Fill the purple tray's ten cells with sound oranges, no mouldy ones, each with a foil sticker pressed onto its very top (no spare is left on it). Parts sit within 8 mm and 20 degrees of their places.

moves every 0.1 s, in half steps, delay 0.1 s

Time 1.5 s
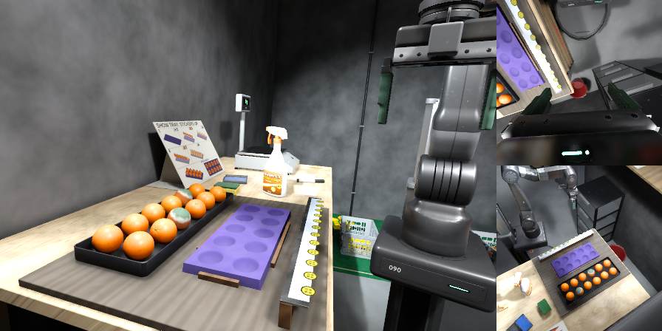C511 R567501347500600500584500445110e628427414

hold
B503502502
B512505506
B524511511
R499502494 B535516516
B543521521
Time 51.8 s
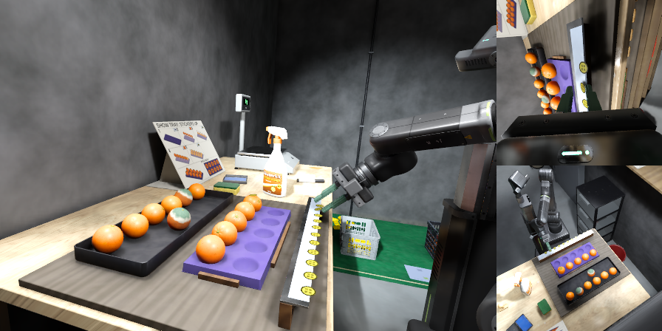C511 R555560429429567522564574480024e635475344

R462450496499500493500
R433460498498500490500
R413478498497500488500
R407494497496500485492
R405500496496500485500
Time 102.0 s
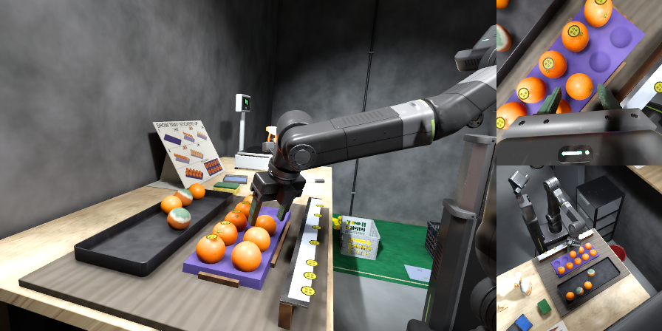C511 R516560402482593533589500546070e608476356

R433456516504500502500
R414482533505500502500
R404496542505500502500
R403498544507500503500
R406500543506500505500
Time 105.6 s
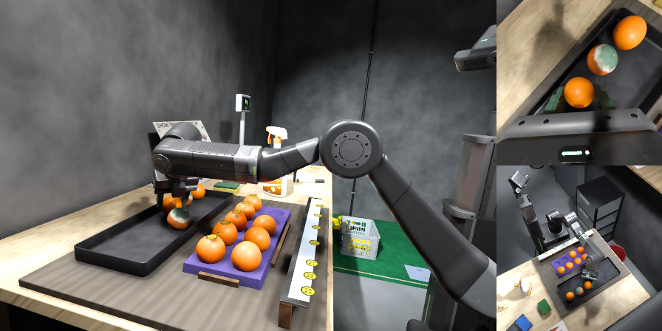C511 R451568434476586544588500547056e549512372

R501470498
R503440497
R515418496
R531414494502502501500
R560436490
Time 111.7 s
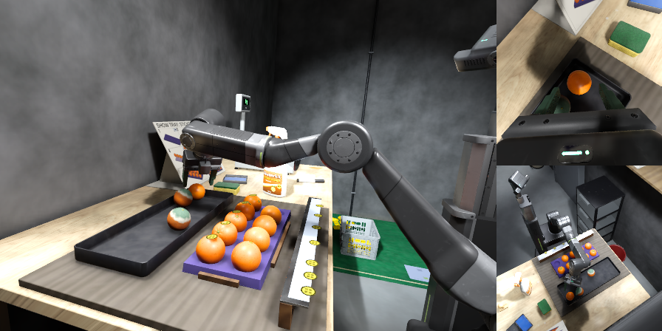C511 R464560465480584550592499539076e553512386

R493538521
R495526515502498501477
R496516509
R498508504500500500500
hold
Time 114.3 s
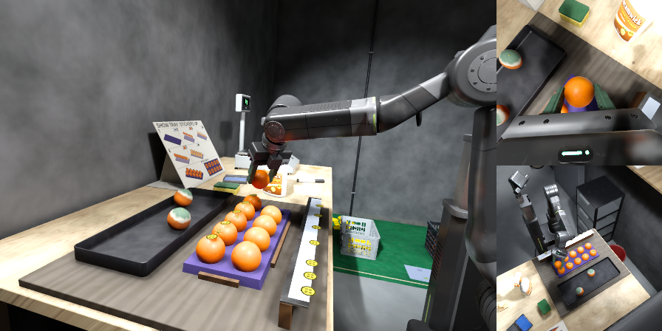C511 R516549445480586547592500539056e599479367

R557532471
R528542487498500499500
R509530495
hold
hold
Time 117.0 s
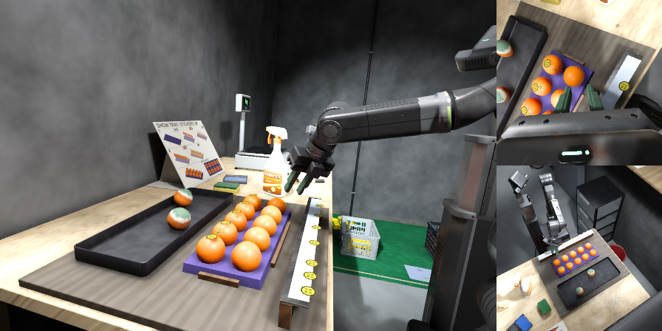C511 R538551432467587537593525526030e624474355

R547494504482516529500
R546494506482514529500
R546496506480514528500
R545494507480516528500
R548496506481516527500
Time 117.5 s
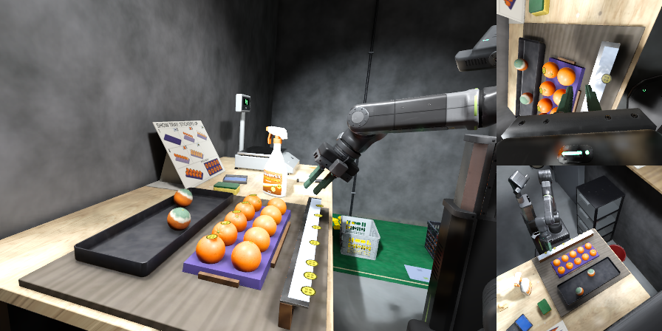C511 R550550434448581527585553506023e634474348

R551502508481516527500
R550514510480514528500
R546528510481514527500
R528540506486512520500
R509542504492508514500
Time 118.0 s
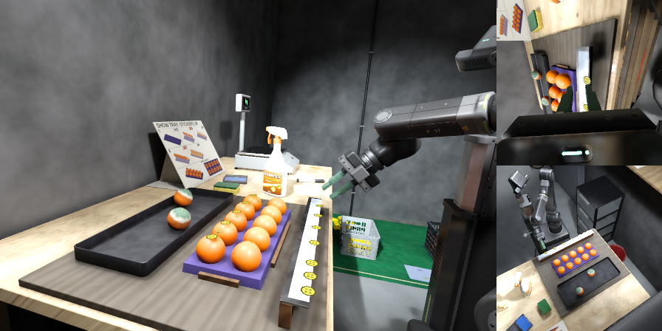C511 R563554437432569523568572484023e634475344

R502528501
hold
R500500496500500500500
hold
hold
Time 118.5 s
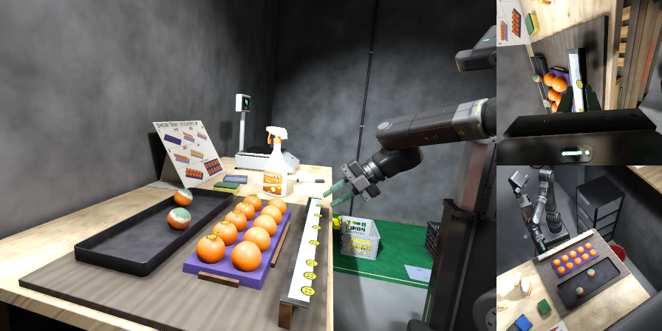C511 R563559437429567522564574481023e632474346

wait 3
R498502499
hold
R499500497
hold
hold
R493506501
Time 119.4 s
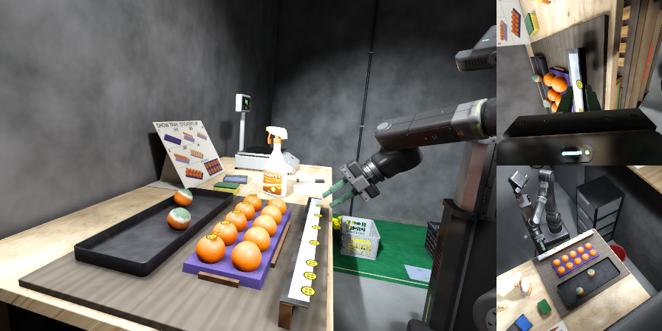C511 R563559437429567522564574481023e632474346

R486514502
R484516501
R488510501
R493504501
R496500500
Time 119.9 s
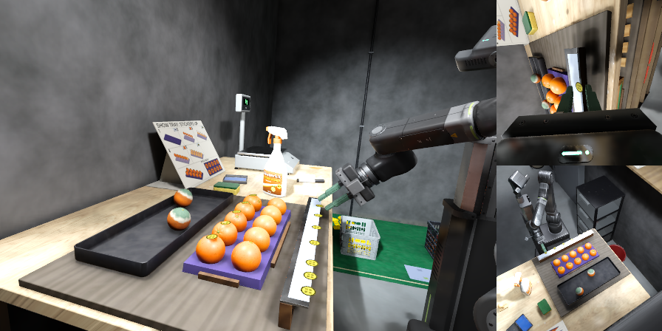C511 R560562438429567522564574481023e631474350

R496496500
R494492499
R492486498
R492476498
R492460498499500497500
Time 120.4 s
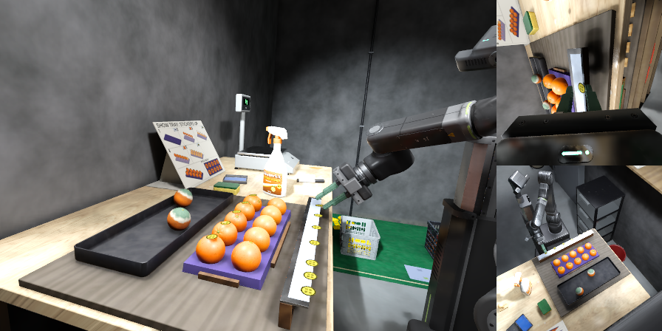C511 R558561439429567522564574481023e630474350

R487448500498500495500
R458450501497500488500
R429462501493500481493
R411480501492500479500
R408496504493500477500
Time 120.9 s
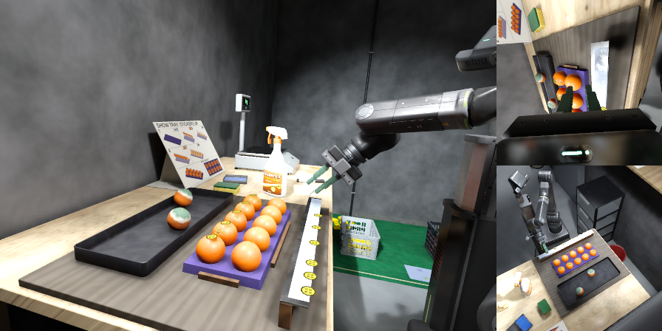C511 R549550439436574520571567478023e630474351

R407504501493500477500
R411504501494500480500
R429510501497500488500
R454516499497500492500
R480522495495500482500
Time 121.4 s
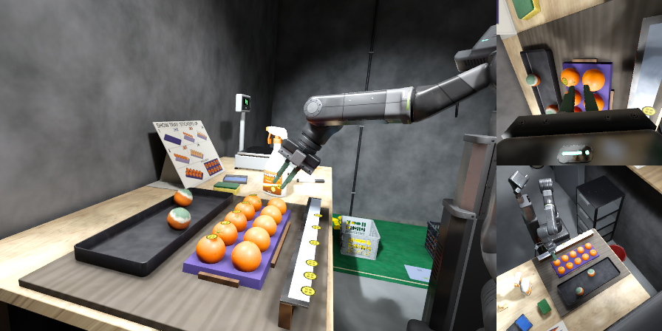C511 R525551440452586515582551475016e614476364

R501526494491500472500
R518526490489500466500
R527522490491500467500
R519512491494500480500
hold
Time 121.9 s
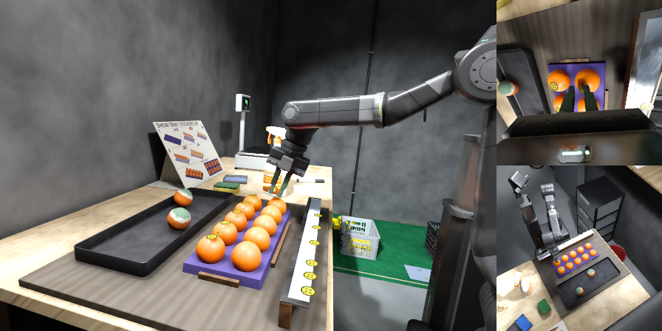C511 R526557439474596508592527471016e604478370

R503498497
hold
hold
hold
R506502496498500490500
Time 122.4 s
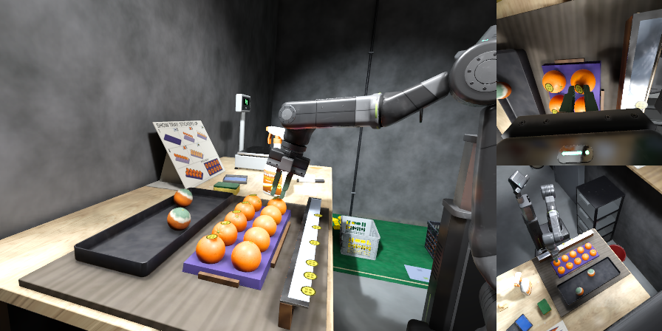C511 R527558439477597507593524471016e604479370

R511506496494500480500
R508506497496500480500
R505506498497500488500
R503506497
R503512497
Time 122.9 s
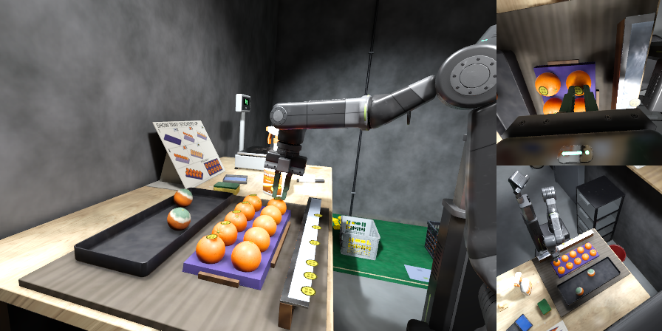C511 R528559438489599504595511471016e599480373

hold
hold
R503506497
R506504496501500498507
R506504496
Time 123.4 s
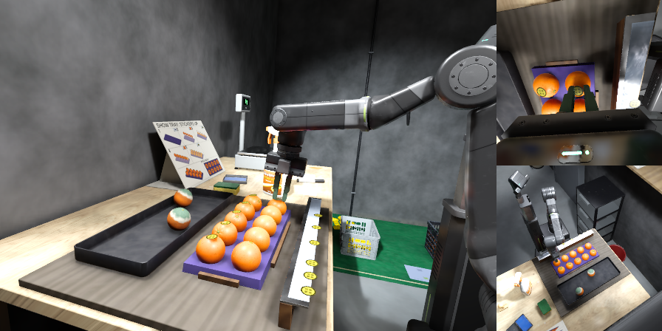C511 R529560438489599504595511471017e599480373

R504504495498500499500
hold
hold
hold
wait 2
R501496498
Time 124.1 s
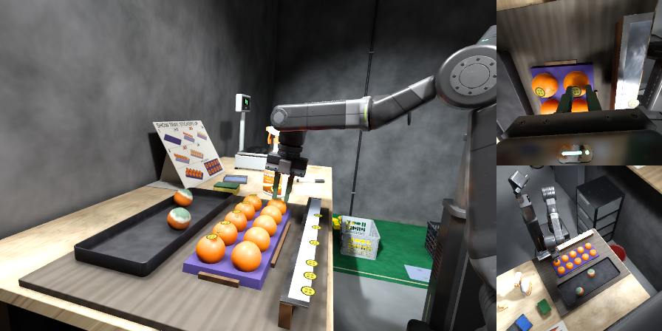C511 R529560438490599503595511471024e599480373

R502488496
R504490495
R509498495
R506506496
R503508497
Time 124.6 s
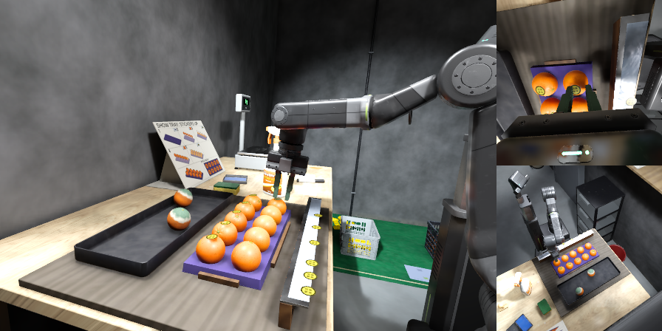C511 R530559438490599503595510470024e600480372

R501506498
hold
hold
R504476495503500503500
R510450492503500508500
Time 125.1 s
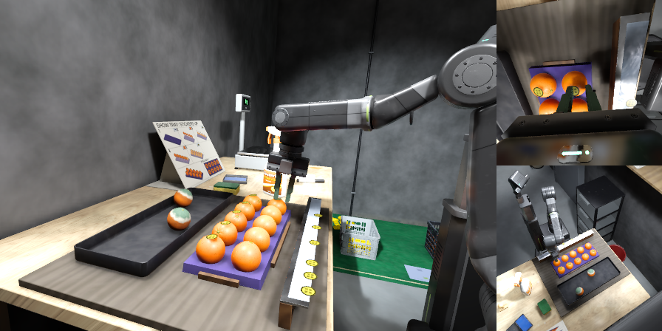C511 R530560438490599503595511470024e600480372

R530448478506500520500
R547464464509500528500
R554478459512500532500
R549490461511500534500
R547496464509498533500
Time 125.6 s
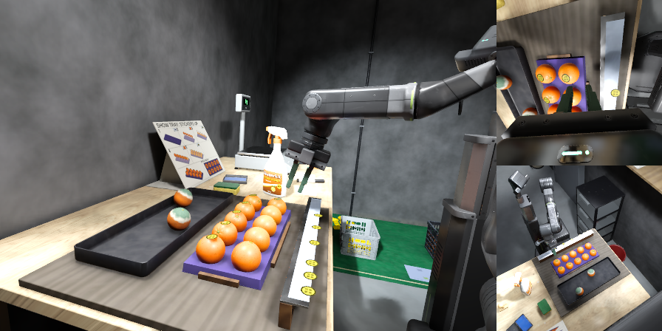C511 R539550431471595510591531472024e619475360

R547496464509498533500
R547498464511500534500
R548502463511500534500
R547516464510500531500
R541532468509500528500
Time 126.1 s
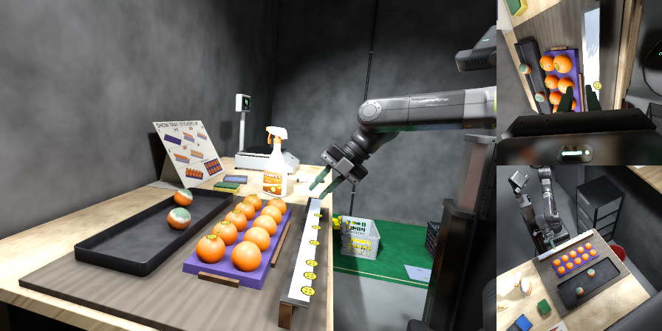C511 R551550422442579518576561477024e641475342

R525542479507500523500
R509542491504500515500
R501528498
hold
hold
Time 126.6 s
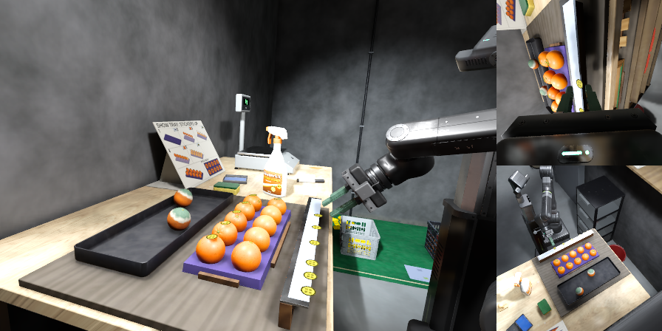C511 R557559418429567522564575481024e645477335

hold
R490508502
R482516505
R482516505
R488510503
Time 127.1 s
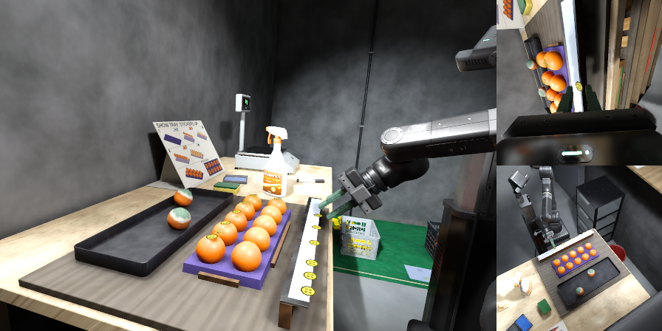C511 R555562418429567522564574481024e643476338

R492504498
R495500498
R496496500
R495492502
R493486501
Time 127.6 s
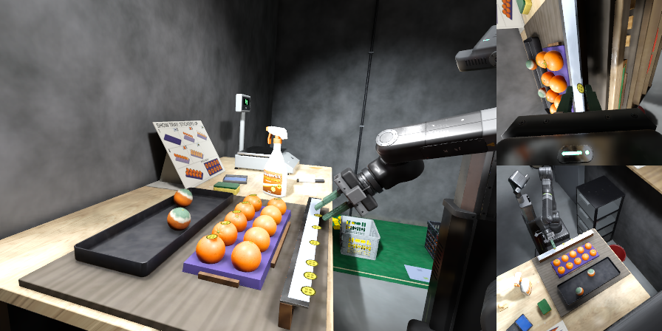C511 R553562419429567522564574480024e641476340

R491478500
R491462500499500497500
R487448500498500495500
R460450501497500488500
R429462505495500482492
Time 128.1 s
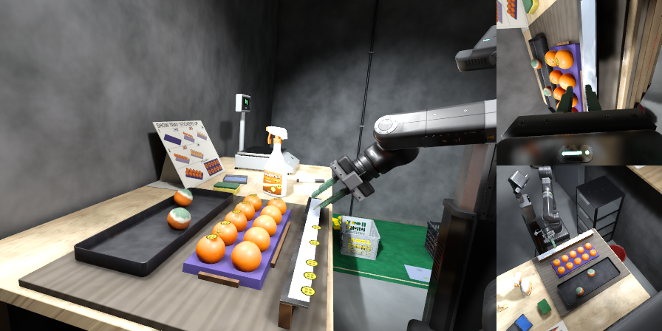C511 R549552420431569521566572480024e643476339

R411482508493500477500
R408496509493500477500
R409504507492500479500
R413506507493500481500
R430510503498500486500
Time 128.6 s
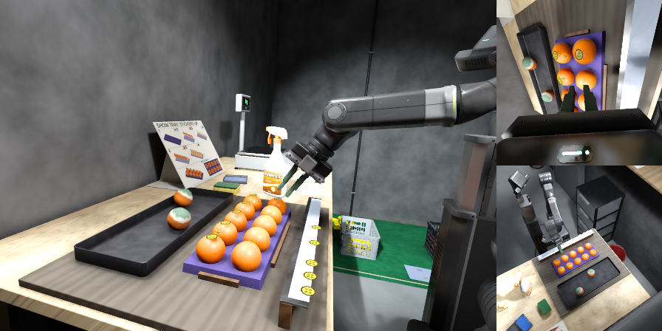C511 R528550422446583517579556476016e627474354

R453516501498500490500
R481522498495500482500
R500526496491500472500
R517526492489500466500
R527522488490500469500
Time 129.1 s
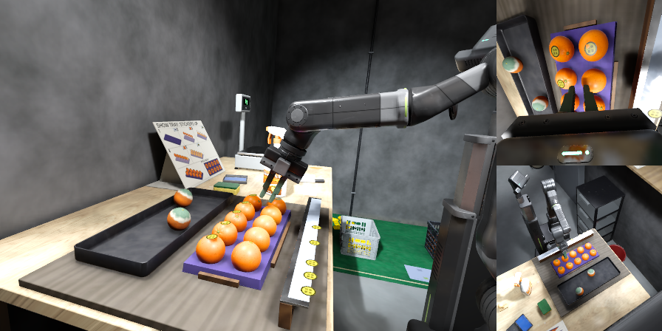C511 R517555422463592512588539473016e611476362

R522512490494500480500
hold
hold
hold
R505500498496500489500
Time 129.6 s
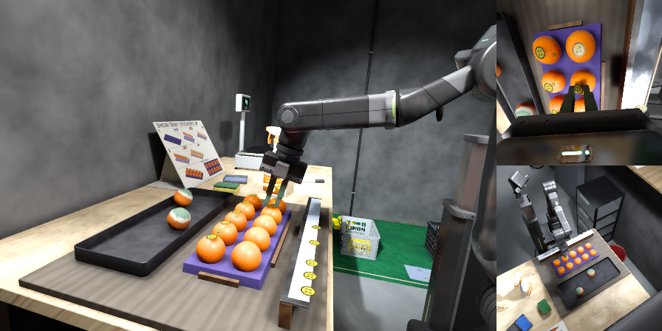C511 R521558421477597507593524471016e606477363

R510504498493500481500
R508506497495500482500
R508504497497500488500
R505508498
R503512499
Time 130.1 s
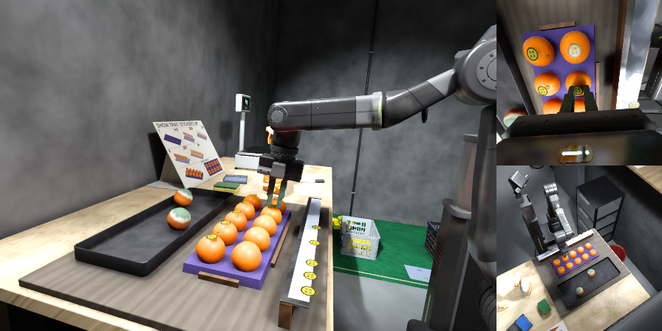C511 R523559421490599503595511471016e602478366

R501508498
hold
R503506497
R508506497500500500508
hold
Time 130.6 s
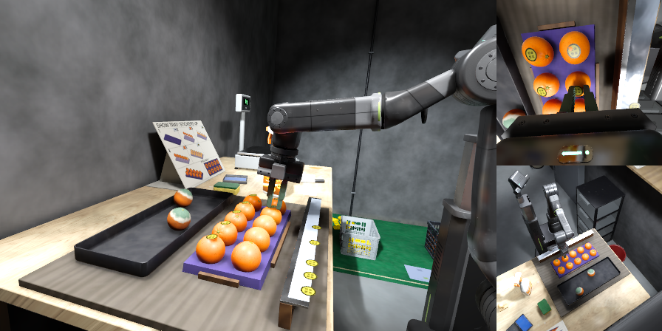C511 R523560421489599503595511471016e601478366

hold
hold
hold
hold
R502496496
R502488495
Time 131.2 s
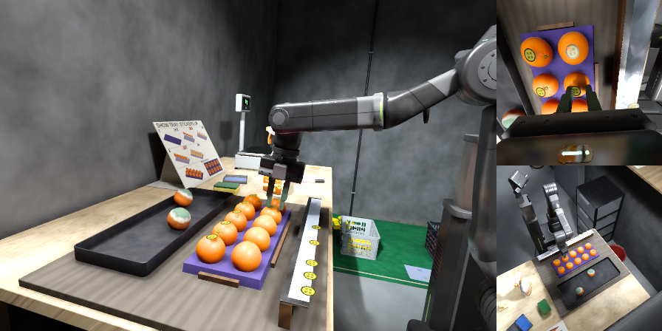C511 R523560421489599503595512471024e602478366

R506490496
R508496497
R506506496
R503510497
hold
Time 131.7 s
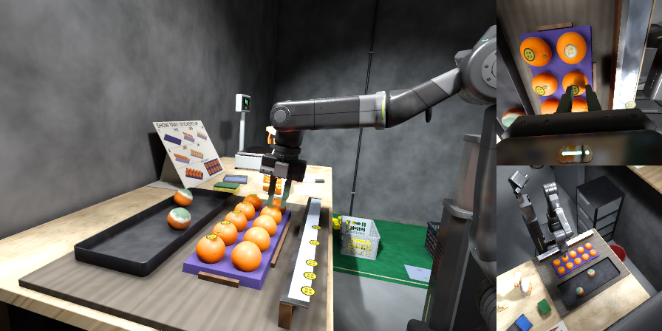C511 R524559420489599503595511471024e603478365

hold
R504476495501500503500
R511450490503500508500
R530450474507500519500
R547466460509500528500
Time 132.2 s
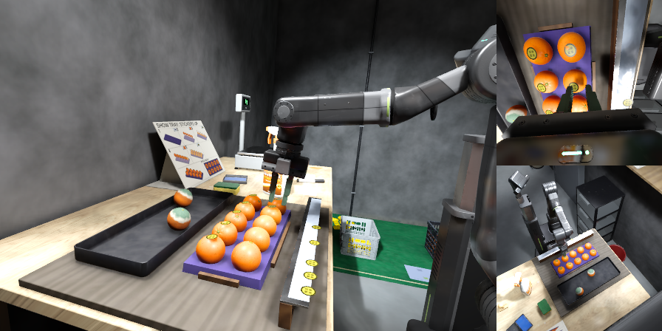C511 R525555419487599504595514471024e607477363

R553480456509500533500
R550490459509500533500
R546496462509500533500
R546496462511500534500
R546498462511500534500
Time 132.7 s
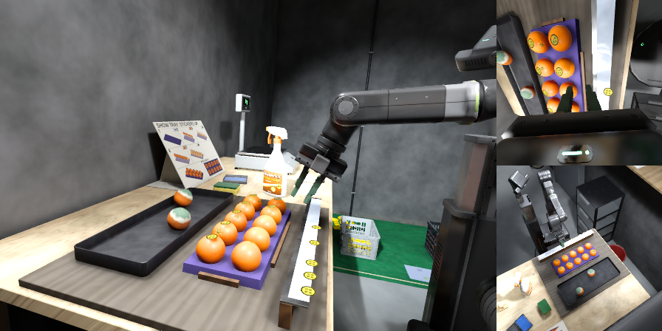C511 R538550409459590513586543473024e635474350

R546502462509500533500
R546518462510500531500
R541532464510500531500
R524542476507500523500
R507544490505500513500
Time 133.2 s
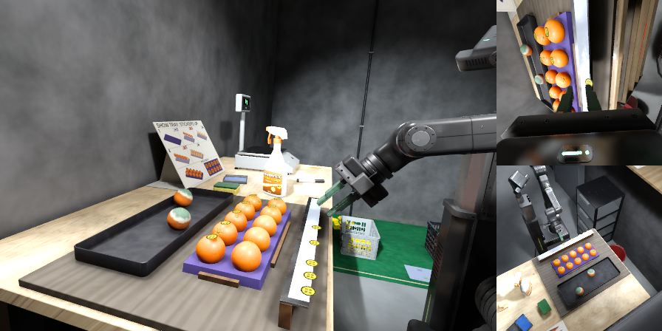C511 R550553399433572521568570479024e662480339

R498528499502500505500
hold
R501500498
R499500497
hold
